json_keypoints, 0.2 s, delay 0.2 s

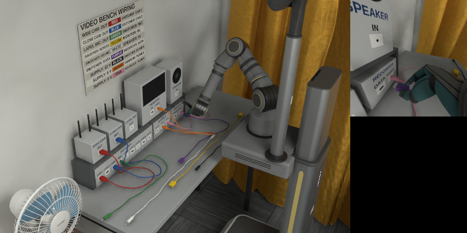R 482 -57 64, 64 -1 -77, -1 -100 0, 5, tips 14 28 104, 13 52 105, 6 38 52. Base. Camera -453 1535 1174, 46 -72 -52, -84 -54 0
{"arm": {"points": [404.8, -55.9, 155.7, 482.0, -44.6, 63.7, 481.7, -69.3, 63.8], "thumb": [13.9, 27.8, 104.4], "index": [13.1, 52.2, 105.3], "middle": [5.6, 38.0, 52.4]}, "base": [0.0, 0.0, 0.000]}

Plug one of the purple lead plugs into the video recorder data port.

{"arm": {"points": [429.4, -48.8, 135.1, 506.5, -38.9, 43.2, 506.5, -58.9, 43.2], "thumb": [14.9, 38.8, 101.4], "index": [15.1, 40.2, 102.3], "middle": [5.5, 38.1, 52.4]}}
